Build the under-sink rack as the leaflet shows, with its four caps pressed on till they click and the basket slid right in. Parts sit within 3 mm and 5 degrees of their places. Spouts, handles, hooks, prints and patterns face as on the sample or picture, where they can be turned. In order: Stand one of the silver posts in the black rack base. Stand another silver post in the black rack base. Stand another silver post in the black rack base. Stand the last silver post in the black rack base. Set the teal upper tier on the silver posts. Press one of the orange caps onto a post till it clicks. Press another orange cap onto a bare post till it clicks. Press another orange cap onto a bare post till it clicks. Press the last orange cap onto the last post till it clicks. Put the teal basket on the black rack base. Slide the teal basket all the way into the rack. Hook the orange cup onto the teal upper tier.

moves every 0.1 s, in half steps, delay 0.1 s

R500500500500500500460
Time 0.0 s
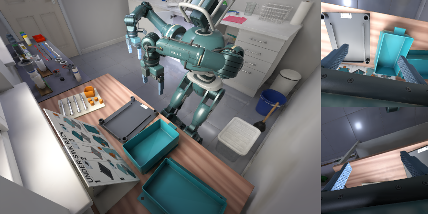C545 R454620498499600500565500424110e470567571 L489612396501600500564499424110e560567374

R500496500499504499460 L511500495
R500492500499510496460 L530502485499502499500
R497488500496518493460 L550502474496504498500
R490488501493526490460 L566502468494508497500
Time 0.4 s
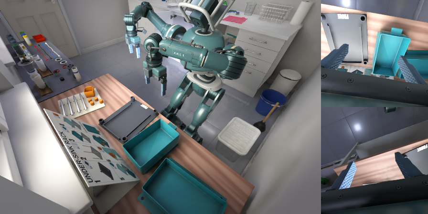C545 R454619498501600499561498421083e470567572 L494612394501600499564498423110e563567372

R484492504493530487460 L579502464496512496500
R480502505493530487462 L585504461496514496500e579508472
R479508506493530487500 L586504460497516497500e584510475
R479512506493532487500 L586504460500518497500e584516478
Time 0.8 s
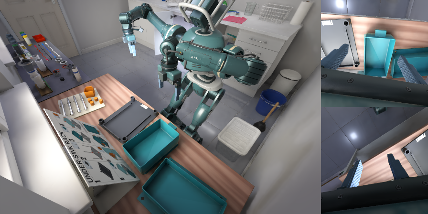C545 R450618499510599492542488410052e470570573 L511613386503600495556494418110e577569366

R477514505495532489500 L585504458500520497500
R476516504495532489500 L583506457501522499500
R477518505493532487500 L585504458501522499500
R477518505493532487500 L585504458503522500500
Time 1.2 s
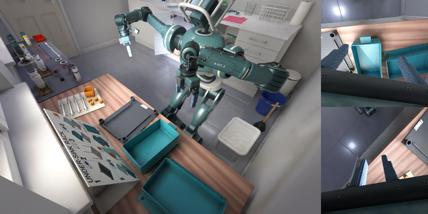C545 R445621500517597484517481403032e469576575 L529614377503600496543495410110e596574362

R474518505493530487500 L580504460506520500500
R474518505495528489500 L577504462506518500500
R479518504495524491500 L564502469504514502500
R484512504496518493500 L549502476503510500500
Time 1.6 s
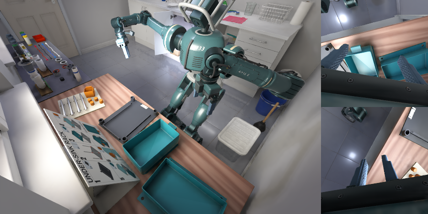C545 R440625501521594475493476403032e468582577 L546615369502600499529498404110e615582362

R491508503499512496500 L530502485503506500500
R496504501
hold
R500500500
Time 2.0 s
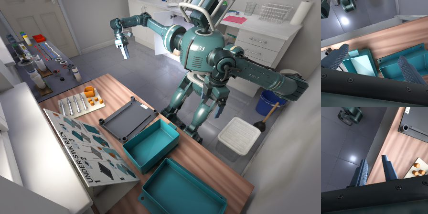C545 R438626501522593472486475404032e468586578 L552615366501600500525500403110e622586364

L500500500
B500499501
B500496504
B500492509
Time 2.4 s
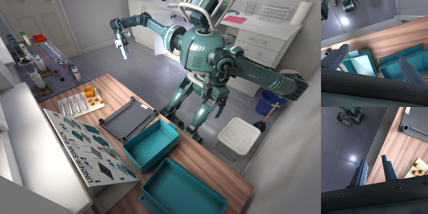C545 R438626501522594472486475404032e467586578 L552615366501600500526500403110e622586364

B500489514
B500485518
B499481522
B499478526
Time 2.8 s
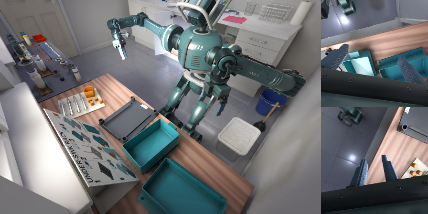C545 R434626499523594473491475404032e462586577 L554615370501600501530500405110e623586369

B500475530
B500472533
B500469536
B500467539
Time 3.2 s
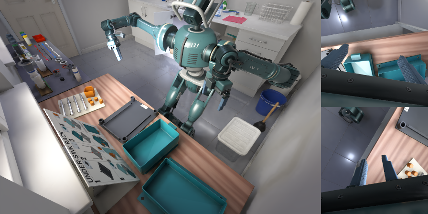C545 R425626495526594476501475403032e442585575 L558615379501600501540500408110e627586388

B501466541
B501464542
B500463544
B500462545
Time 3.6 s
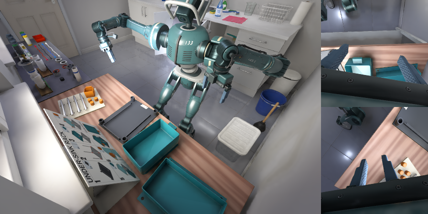C545 R416626489528594479512475404032e427585572 L561615389501600501550500414110e629586402

B500462545
B501461546
B501462546
B500463545
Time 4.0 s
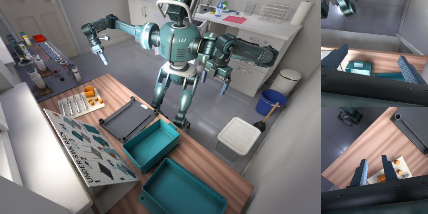C545 R405626479531594484527475407032e400585561 L563615403501600501563500422110e628586429

B500464542
B500465541
B500467539
B500469537
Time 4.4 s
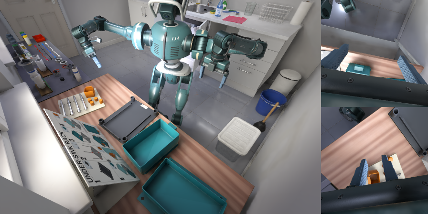C545 R397626471533594487537475411032e386585554 L564615413501600501571500430110e626586445

B500472533
B500474530
B500477527
B500481524
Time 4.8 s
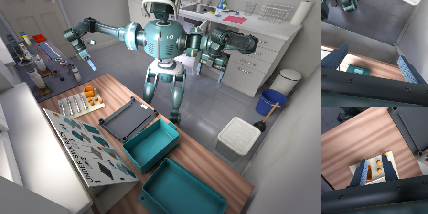C545 R392626464534594491546475415032e372585544 L563615422501600501578500437110e622586460

B500484519
B500487515
B500491511
B500495506
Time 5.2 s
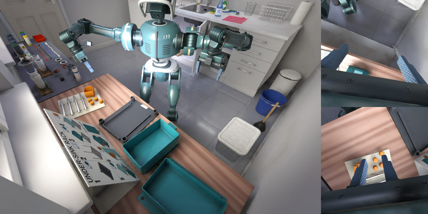C545 R389626459535594493550475417032e364586537 L562615427501600501581500442110e618586469

hold
hold
R494504497500506497500
R487510493502514493500
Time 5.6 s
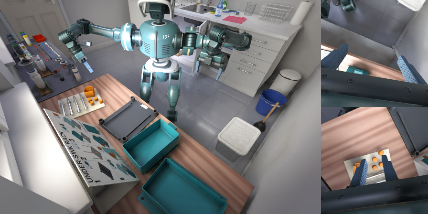C545 R389626458535593493550475417032e362586536 L562615428501600501582500442110e618586471

R482518490502522490500
R478524488502528487500
R472526485502530487500
R472528482503530486500e499572493
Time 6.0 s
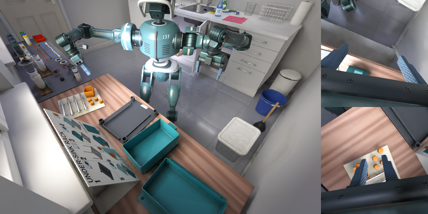C545 R384631455541590486530472409032e361598536 L562615428501600501582500442110e618586471

R472530482503532486500e502564496
R469530482503532486500e503550497
R468532481503532486500e503536497
R468532478502532487500e503526500
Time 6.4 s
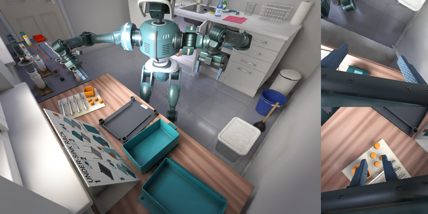C545 R378636452547586479507472404032e361607536 L562615428501600501582500442110e618585471

R468530475503532489500e501512499
R468528472503532489500e500506494
R470528471502532487500e500510492
R468528469503532486500
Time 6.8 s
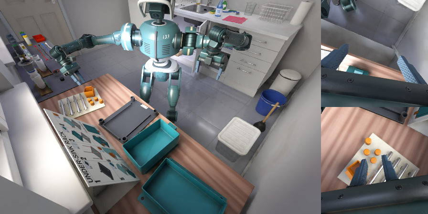C545 R371643446549582469482475405032e362611535 L562615428501600501582500442110e618586471

R470526468503532486500
R471524464502532487500
R471524464502532487500
R473522465503532486500
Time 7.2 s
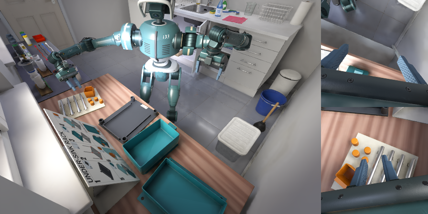C545 R365648439549577459457480412032e362616532 L562615428501600501582500442110e618586471

R475526468505532487500
R478530471503532489500
R481532477502532487500
R485534481502532487500
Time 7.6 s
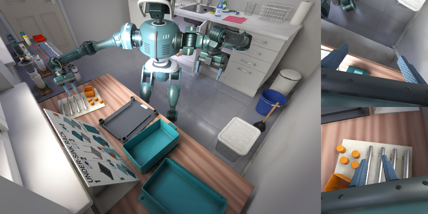C545 R360654432546573450436488424032e364621528 L562615428501600501582500442110e618586471

R489534486502532487500
R492532491503528489500
R494524494503522492500
R497518497502518493500
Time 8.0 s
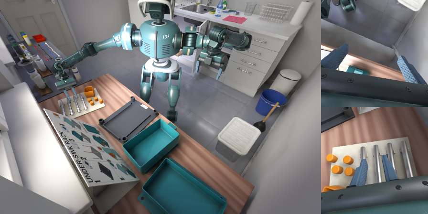C545 R357662429540570441419498442032e365624531 L562615428501600501582500442110e618586471

hold
R500502500
hold
hold
R500518500
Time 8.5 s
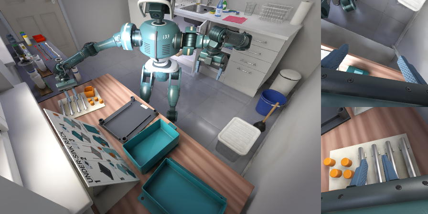C545 R357663429539570440416499445032e365624532 L562615428501600501582500442110e618586471

R501538501
R501546501
R500544500
R500538500
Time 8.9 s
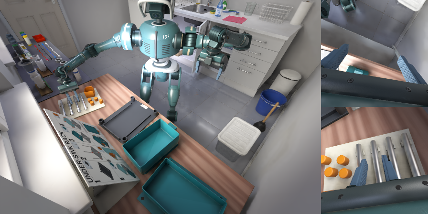C545 R357670429539570440417499445032e366628531 L562615428501600501582500442110e618586471

R501532501
R499520501
R500506500
hold
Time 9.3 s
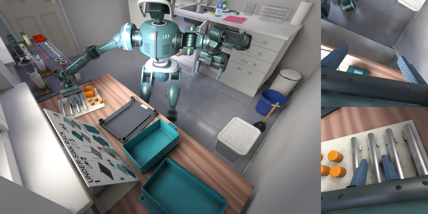C545 R357676429539570440417499445032e367631530 L562615428501600501582500442110e618586471

hold
R500500500500500500468
hold
hold
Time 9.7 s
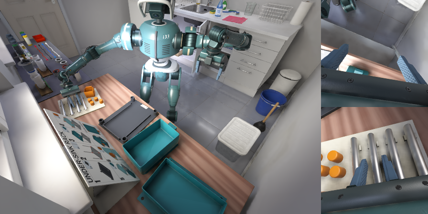C545 R357676429539570440417499445028e367631530 L562615428501600501582500442110e618586471

hold
hold
hold
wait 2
R501480499501500501500
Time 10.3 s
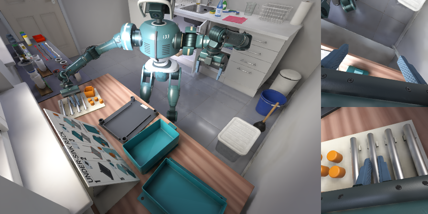C545 R357676429539570440416499445016e367631530 L562615428501600501582500442110e618586471

R504462499501496504500
R510460493500488514500
R520470486499482523500
R530476480501478527500
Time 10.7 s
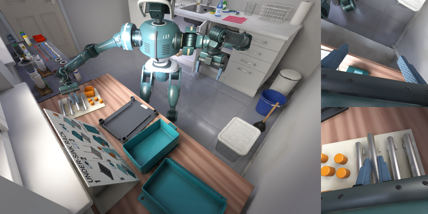C545 R359669428537573442420493440016e366627530 L562615428501600501582500442110e618586471

R535476478502476528500
R539478474501476527500
R542480471501476527500
R545480469501476530500
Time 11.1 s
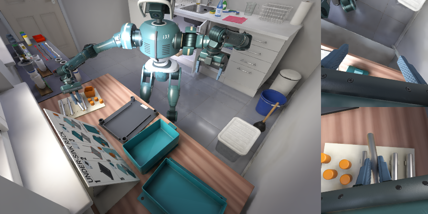C545 R368664422529581449437476426016e365626524 L562615428501600501582500442110e618586471

R548478466501476530500
R553476463501478527500
R558476462501478527500
R562476458499476528500
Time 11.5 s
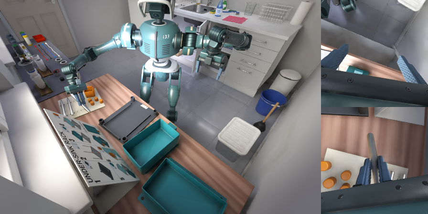C545 R378659415520586453455466418016e366627517 L562615428501600501582500442110e618586471

R568474455499476528500
R572474454502476528500
R575476451502476528500
R578478448501476527500
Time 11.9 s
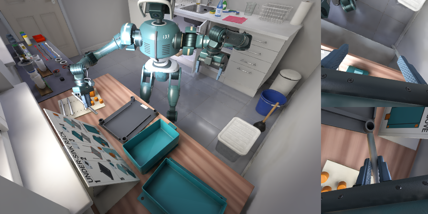C545 R393654406509589456478459411016e371629502 L562615428501600501582500442110e618586471

R579480447499476528500
R578484448499476528500
R576486447502476528500
R572490448502478528500
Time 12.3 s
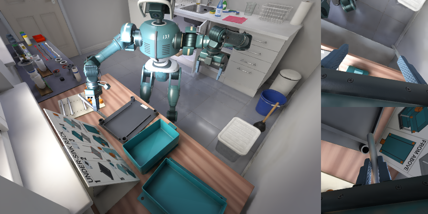C545 R410650395497590457504457410016e380628484 L562615428501600501582500442110e618586471

R568492449499476528500e558486434
R562494452499476528500e557488444
R559496455499476528500
R553496458499476528500
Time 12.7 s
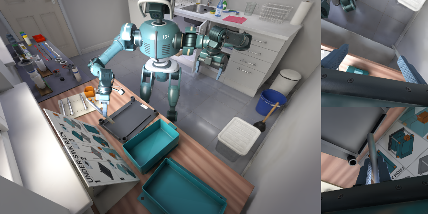C545 R425648384485589456528461412016e393625470 L562615428501600501582500442110e618586471

R549496459501476527500
R546498462501476527500
R545500463501476530500
R539500466501476530500
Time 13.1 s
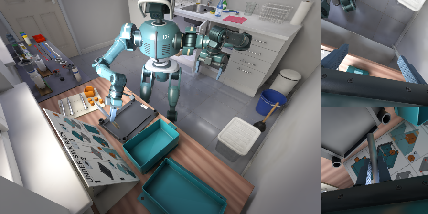C545 R437648374473584452554472421016e407619459 L562615428501600501582500442110e618586471

R538498467501476527500
R536500468501476527500
R533502471499476528500
R532504473499478528500e539480485
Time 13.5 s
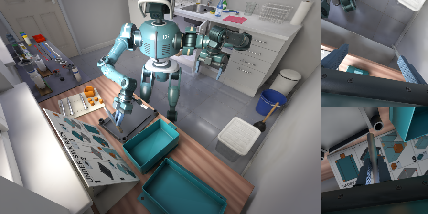C545 R444648368466578448570484430016e415616455 L562615428501600501582500442110e618586471

R526506475499480525500e534480487
R520508481501482521500e526486492
R513510488502486514500e516494496
R506506494501492507500e506494497
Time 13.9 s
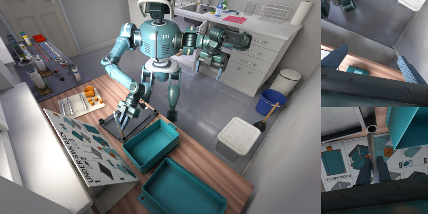C545 R449650363460571443581498441016e422613453 L562615428501600501582500442110e618586471

R501502499
hold
hold
R501508499
R504516496499500499500
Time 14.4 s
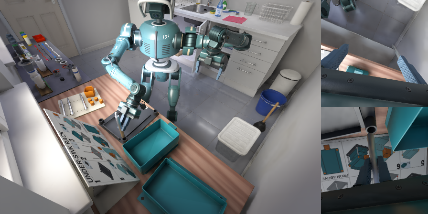C545 R449650363460571442582499443016e423612452 L562615428501600501582500442110e618586471

R504518496
R501516499
R500516500
R500516500503500500500
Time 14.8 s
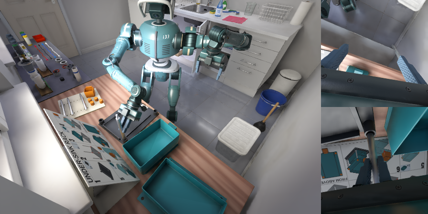C545 R450654362461571441582499443016e424614453 L562615428501600501582500442110e618586471

R499512501503500500500
R499510501
hold
hold
